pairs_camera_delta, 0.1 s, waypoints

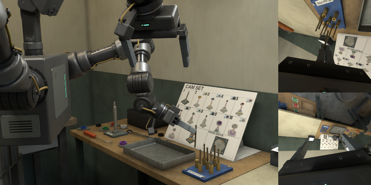R 42 -70 697, 22 71 66, -94 -3 35, 110. L 200 142 1196, 86 51 -3, 3 2 100, 5. Base. Camera 502, -3 -99 -17

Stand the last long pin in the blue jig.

R: position x=+0 y=+0 z=+0 rotation rx=+0.3 ry=+0.5 rz=+0.5 | L: position x=+5 y=+44 z=+1 rotation rx=+10.1 ry=+4.1 rz=-3.5 grip=-4
